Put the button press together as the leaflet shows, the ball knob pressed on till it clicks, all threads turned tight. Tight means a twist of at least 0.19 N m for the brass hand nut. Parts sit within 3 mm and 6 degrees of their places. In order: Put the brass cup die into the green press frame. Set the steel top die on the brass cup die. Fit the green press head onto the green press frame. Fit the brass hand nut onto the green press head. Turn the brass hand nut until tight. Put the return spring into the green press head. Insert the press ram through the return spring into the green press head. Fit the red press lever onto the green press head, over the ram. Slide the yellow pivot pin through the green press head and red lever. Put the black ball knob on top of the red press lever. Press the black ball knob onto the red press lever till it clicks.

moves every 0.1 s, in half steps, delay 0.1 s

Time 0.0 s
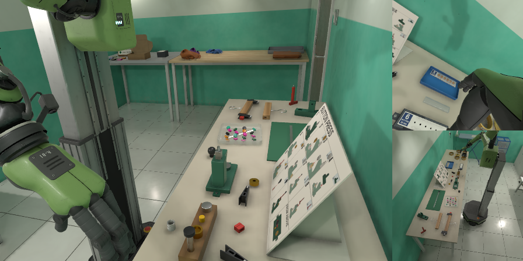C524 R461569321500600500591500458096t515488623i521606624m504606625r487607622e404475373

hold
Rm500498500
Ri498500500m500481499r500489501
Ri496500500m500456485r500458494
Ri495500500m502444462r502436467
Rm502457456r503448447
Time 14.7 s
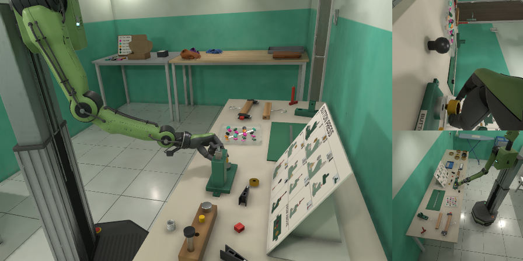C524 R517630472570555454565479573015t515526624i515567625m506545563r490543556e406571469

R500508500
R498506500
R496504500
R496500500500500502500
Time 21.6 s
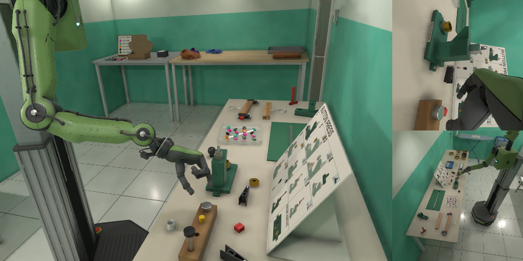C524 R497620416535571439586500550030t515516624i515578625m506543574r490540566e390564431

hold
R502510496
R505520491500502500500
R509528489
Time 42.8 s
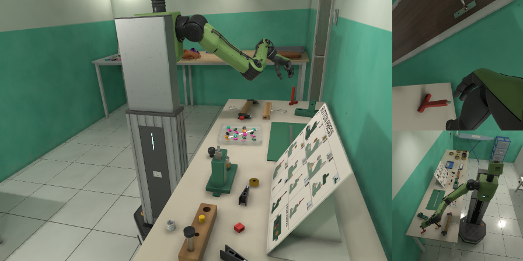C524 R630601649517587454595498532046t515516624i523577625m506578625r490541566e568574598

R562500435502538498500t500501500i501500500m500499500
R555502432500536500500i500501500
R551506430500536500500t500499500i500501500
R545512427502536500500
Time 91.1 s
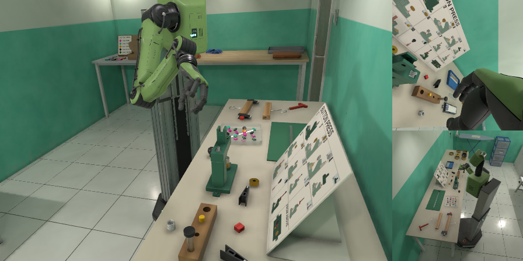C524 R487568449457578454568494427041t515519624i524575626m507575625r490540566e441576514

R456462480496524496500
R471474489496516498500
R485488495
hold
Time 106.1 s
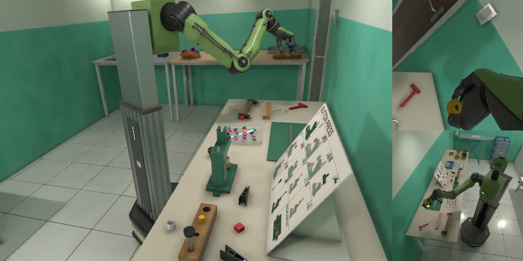C524 R611562614517594470593495537026t516526624i524567626m506567625r490543556e539566578

B433500501
B435500501
B440500501
B447500501
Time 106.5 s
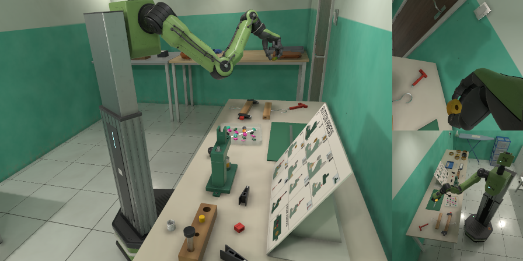C524 R589562597518594470593495537026t515526625i524567626m506567625r490543556e518566561

B457500501
B467500501
B480500500
B492500499
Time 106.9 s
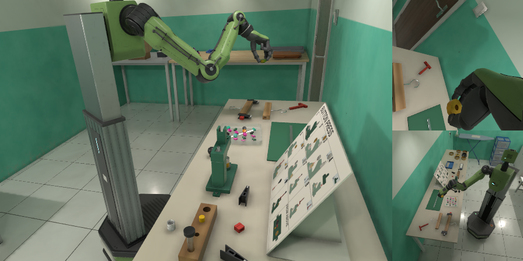C524 R575562586518594470593494537026t515526625i524567626m506567625r490543556e507566552

B499500494
B501500486
B500500475
B500500465
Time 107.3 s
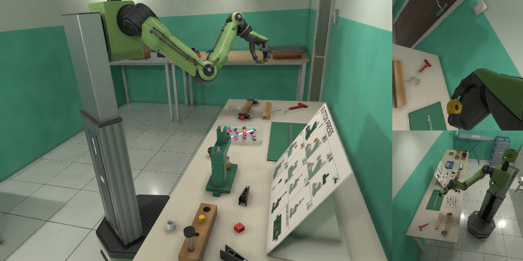C524 R576563583517594469594495535026t515526625i524567626m506567625r490543556e506566549

R497496494 B500500457
B500500449
R502500500500500500500 B500500442
B500500435
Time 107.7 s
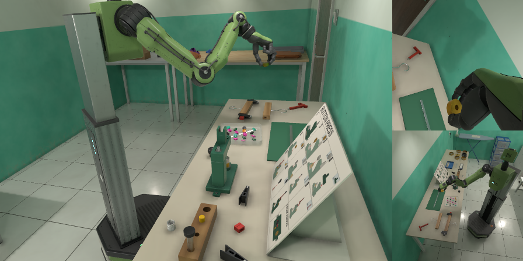C524 R575563559513594467597495522026t515526625i524567626m506567625r490543556e501566534

B500500429
B500500424
B500500420
R498500500 B500500418
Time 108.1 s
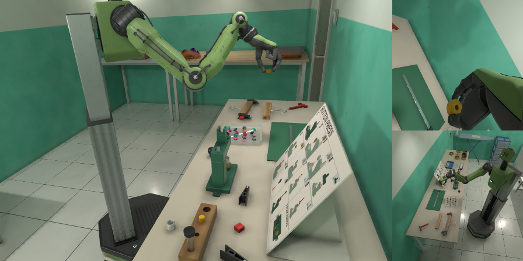C524 R569563523505594465600495501026t515526625i524567626m506567625r490543556e491566513

B500500416
B500500415
R498498500500500500500 B500500415
B500500417
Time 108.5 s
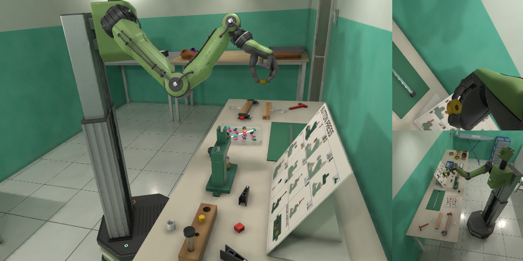C524 R552563485497594465597495477026t515526625i524567626m506567625r490543556e474566494

R500498500 B500500419
B500500424
B500500429
B500500435
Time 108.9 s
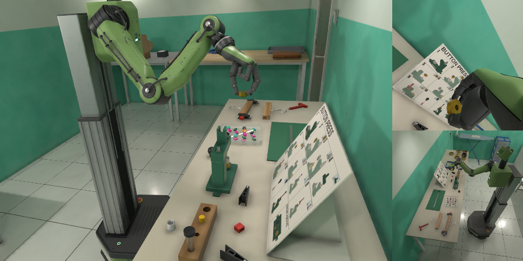C524 R531563456490594466591495458026t515526625i524567626m506567625r490543556e459566483

B500500441
R500500502 B500500449
B500500457
B500500466
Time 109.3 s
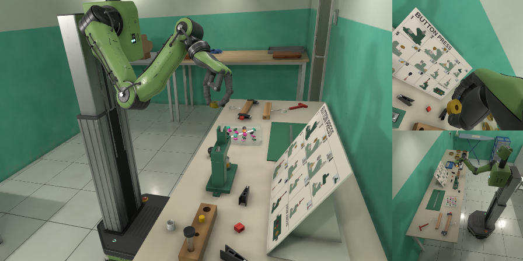C524 R509563435484594469582495443026t515526625i524567626m506567625r490543556e443566474

R502498502 B500500476
B500500485
R502498504
hold
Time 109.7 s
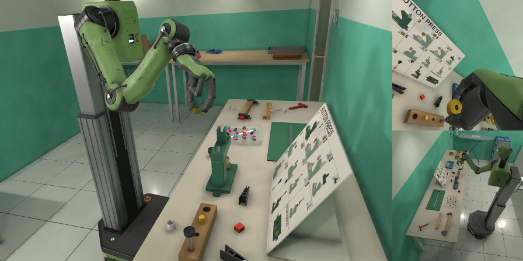C524 R498563428482594470577495436026t515526625i524567626m506567625r490543556e435566472

hold
R500500500
hold
hold
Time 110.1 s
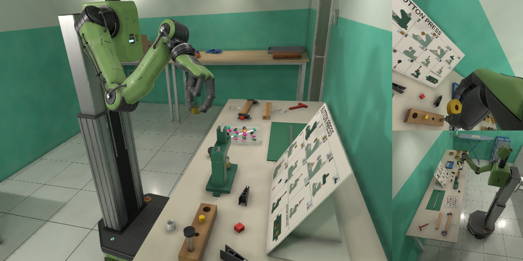C524 R498563428482594470577495437026t515526625i524567626m506567625r490543556e435566472

R502502502500500500500
R509512505502498502500
R515526512506496503500
R529548525513494507500
R540566538519492508500
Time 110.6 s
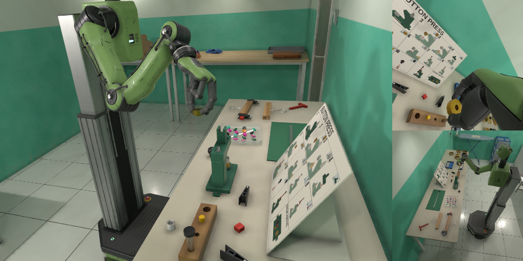C524 R500567430481594473578498438026t515526625i524567626m506567625r490543556e437568475

R548574551521490510500
R548574559521488510500
R547572564521486510500
R542570560519488508500
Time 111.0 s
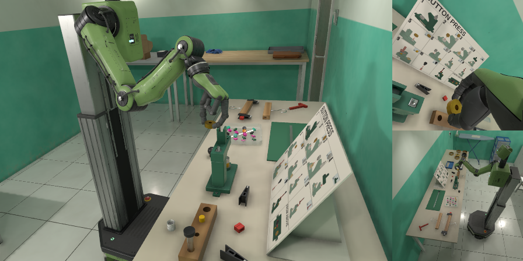C524 R509582441476596486583513445026t515526625i524567626m506567625r490543556e444571484

R529566543513492505500
R515560525506494503500
R505548510
R502532502
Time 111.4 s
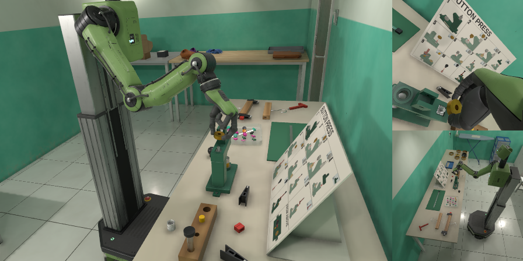C524 R514596448472596492585521452026t515526625i524567626m506567625r490543556e445573489

R500518500
R500506502
hold
hold
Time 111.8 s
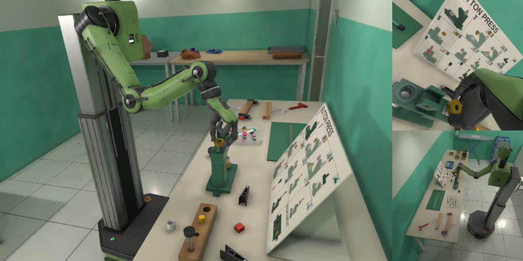C524 R514599448472596492585521452026t515526625i524567626m506567625r490543556e444574489

R500500500496490502500t503514496i498491498
R502504500492480505500
R502506502494484505500
R500506502
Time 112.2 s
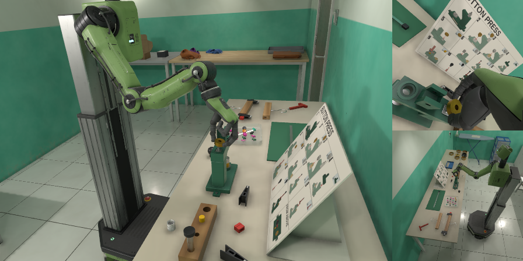C524 R514599448472595488588521457026t516526624i524567626m506567625r490543556e444574490

R498502500
R496502500
R494500503498500498500
R494500505498500496500t500513496i498490497
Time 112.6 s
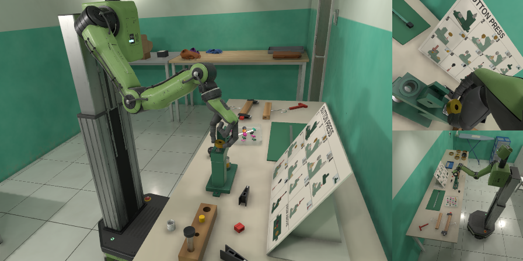C524 R514600448471595487589521459026t517526624i524567626m506567625r490543556e443575490

R494500505493500487500
R494502503488500479500
R492502505487500475500
R494502505488500477500
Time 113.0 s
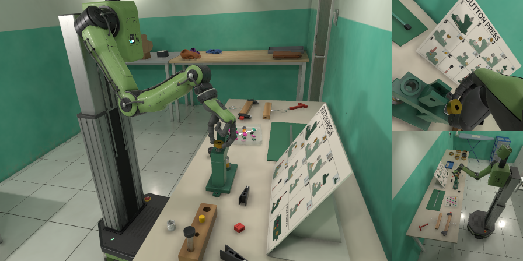C524 R513601449482596480591509459026t515526624i523567626m506567625r490543556e436580492

R496506502492498485500
R498508500495498492500
hold
hold
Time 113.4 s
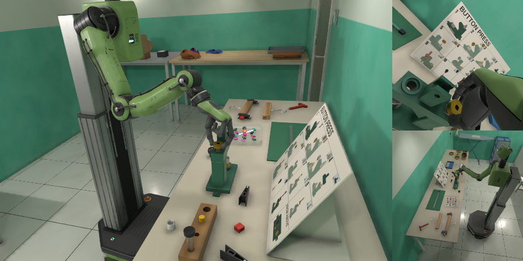C524 R513602449491597475591498459026t515526624i523567626m506567625r490543556e431583493

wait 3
R500498502t501511498i499493498m500496498
Rt500504499i500498499m500499499
Rt500499500i500501500m500501500
Rt500498500i500502500m500502500
Rt500497500i500503500m500503500
Rt500496500i500504500m500504500
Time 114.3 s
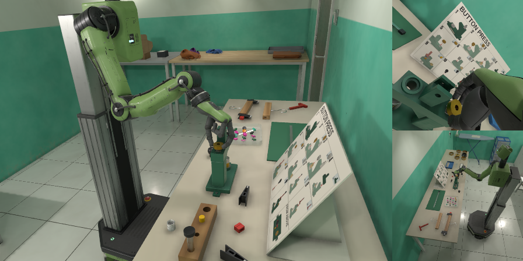C524 R513602449491597475591498459031t515523624i524569625m506569625r490543556e431583493

Rt500488500i500512500m500513500r500498504
Rt500487500i500514500m500514500r500497506
Rr500498507
Rt500495500r500499506
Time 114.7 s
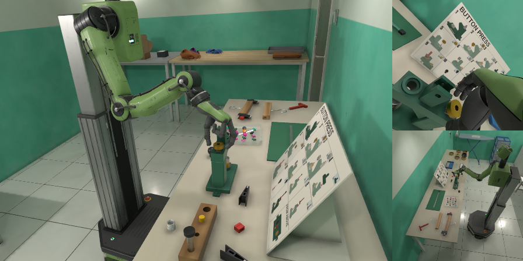C524 R513602449491597475591498459054t515512624i524581626m506582625r490541560e431583493

Rr500500504
R500500500r500500503
hold
hold
R504500496506508497500
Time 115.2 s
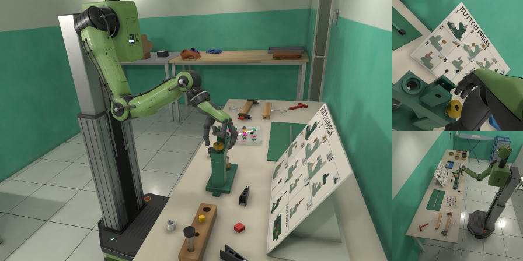C524 R513602449491597475591498459060t515509624i524584625m506584625r490540566e431583493

R507502489510516497500
R509502487512518497500
R507502487512518495500
R507500487512520495500
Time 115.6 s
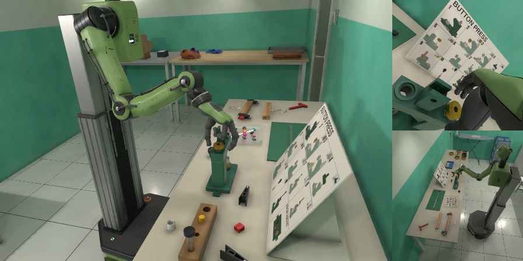C524 R514603447491598483587499450060t515509624i524584625m506584625r490541566e434581492

R505500487512520495500
R507500489509520493500
R507500491509518493500
R518498502506506497500
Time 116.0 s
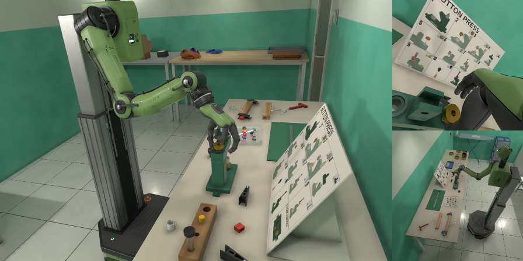C524 R516603445494599491578500438061t514508624i524584625m506584625r490541566e435579490

R530500515502494500500
R538500514500490500500t503505501
R538498502500492500500
R533498485t503510501
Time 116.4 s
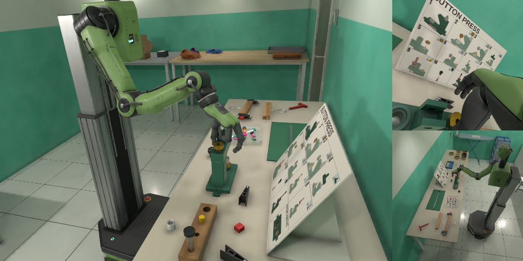C524 R521603447494600494580501440067t515502624i524584625m506584625r490541566e441577491

R523500469498502498500t501511500
R506502461498506498500t498511500
R490502463500510500500
R475500472500510500500t493503500
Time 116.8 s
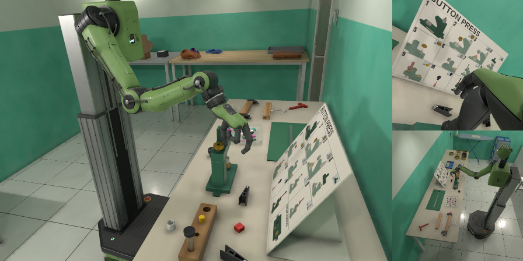C524 R525603443495600493579500438057t521512625i524584625m506584625r490541566e443575489

R464502482498510500500t492499500
R460502500500508500500t492495500
R466504518500502502500t494490500
R477504533500496502500t497487500
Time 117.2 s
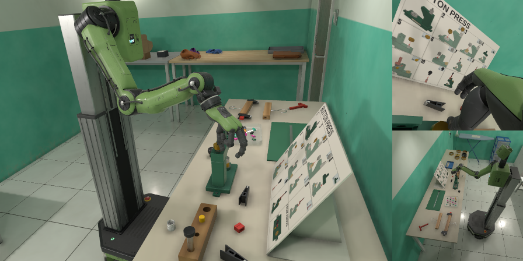C524 R519602438495600494574500432047t514522624i524584625m506584625r490541566e439575487

R492504541500492502500t502484500
R510502541500488500500t506485500
R526500534500486500500t511490500
R536500518500488500500t511497501
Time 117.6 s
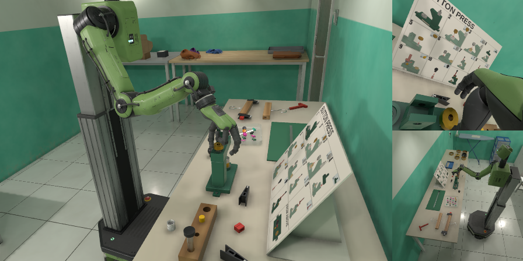C524 R518603446495600494578500437065t507504623i524584625m506584625r490541566e438579491

R536500500500492500500t510501501
R530500483500498500500t506504501
R519500472500502500500t503507500
R502500466500506500500t499507500
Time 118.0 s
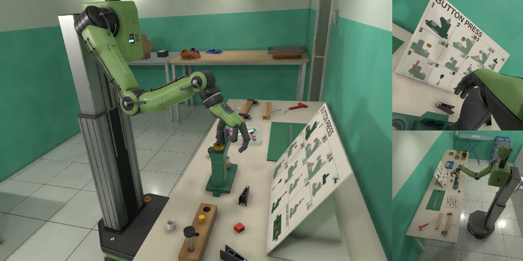C524 R524603445494600494580501440068t521501624i524584625m506584625r490541566e443575490

R488500465500510500500t496509500
R475500470500512500500t493507500
R464502478498510500500t488504500
R459504496498506500500t486498501
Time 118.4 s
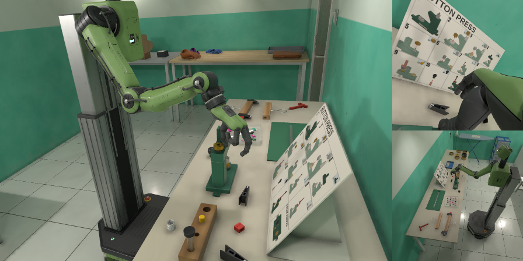C524 R523602439495600494575500434053t526516623i524584625m506584625r490541566e441574487

R461506516t486492501
R475506535500496502500t491487501
R493506545500492502500t497485500
R512504543500488500500t502487500
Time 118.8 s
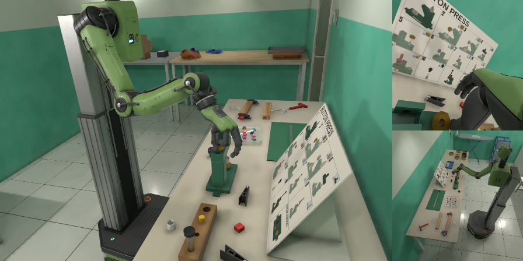C524 R516603441494600494575500434055t506514624i524584625m506584625r490541566e436578489

R526502534500486500500t507492500
R534500519500488500500t510497501
R536500502500492500500t510502501
R533500485500498500500t509506501
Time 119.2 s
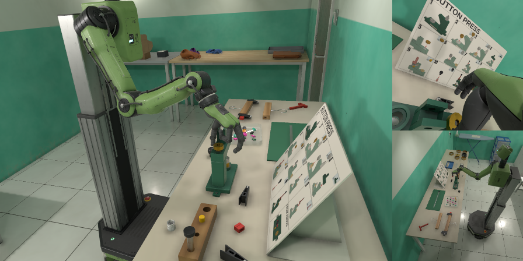C524 R521603447495600493580500440070t512499624i524584625m506584625r490541566e440577491

R523500471500502500500t504509501
R504502463500508500500t501511501
R488502463500510498500t496512500
R473502469498512500500t493509500
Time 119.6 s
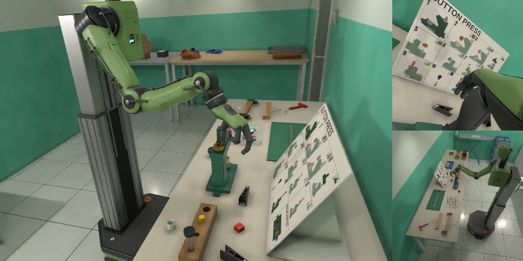C524 R525603442494600494578501438063t526506625i524584625m506584625r490541566e443574488

R464502480498510500500t490504500
R460504498500506502500t488497500
R464506518500502502500t489492500
R477506533500496502500t492488500
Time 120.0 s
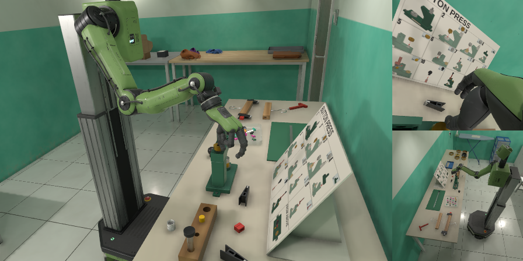C524 R518603438494600494574500432047t515522624i524584625m506584625r490541566e438576487

R492504543500492500500t498485500
R510502543500488500500t503486500
R524502536500486500500t509490501
R536500520500488500500t511496501
